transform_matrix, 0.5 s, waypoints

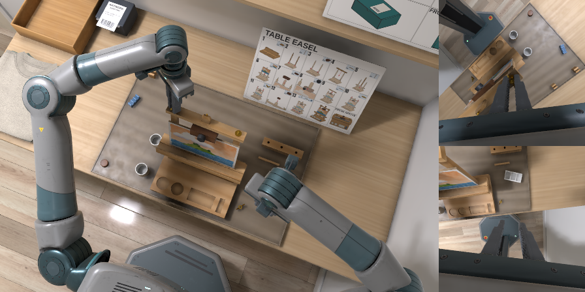R 424 -181 366, 0 0 -100, -20 -98 0, 34. L 577 172 354, -21 -2 -98, 49 86 -12, 12. Camera 235 -135 1455, 25 12 -96, 43 -90 0
right matrix: 0.980 -0.197 -0.002 0.424 -0.197 -0.980 0.001 -0.181 -0.003 -0.001 -1.000 0.366; gripper: 0.034
left matrix: -0.842 0.495 -0.213 0.577 0.510 0.860 -0.019 0.172 0.174 -0.125 -0.977 0.354; gripper: 0.012

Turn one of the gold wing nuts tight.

right matrix: 0.980 -0.197 -0.003 0.424 -0.197 -0.980 0.001 -0.180 -0.003 0.000 -1.000 0.366
left matrix: -0.833 0.510 -0.215 0.578 0.525 0.851 -0.015 0.172 0.175 -0.125 -0.977 0.355; gripper: 0.050
